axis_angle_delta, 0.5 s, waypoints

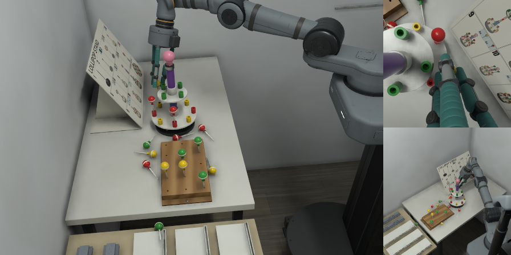R 733 -176 150, 19 33 -92, 93 24 27, 24. Base. Camera 522 1007 906, 6 -77 -63, -100 -4 -4

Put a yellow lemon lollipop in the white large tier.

position: 0.1 0.2 0.0; rotation: 0.84 -0.54 0.00 0.4; gripper: 1.6
base: 0.0 0.0 0.0
